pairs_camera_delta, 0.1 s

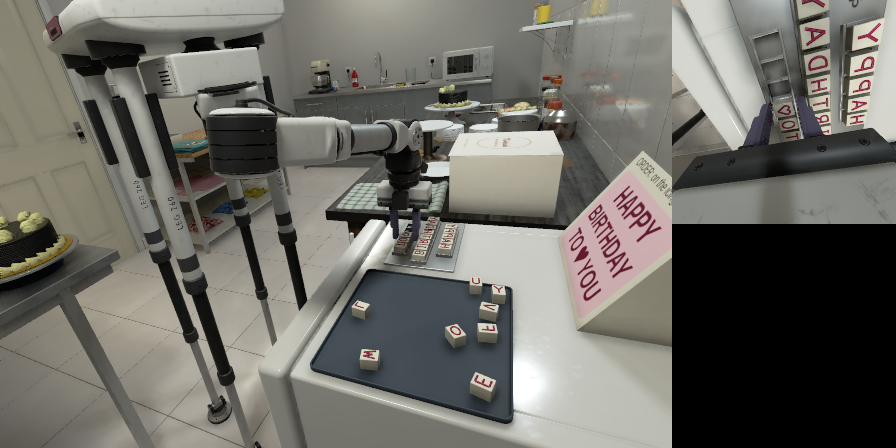R 160 22 811, 11 90 42, 91 8 -41, 34. Base. Camera 409, -12 -90 -42

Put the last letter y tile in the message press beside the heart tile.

position x=+0 y=-3 z=-2 rotation rx=+0.0 ry=+0.0 rz=-0.1 grip=+6
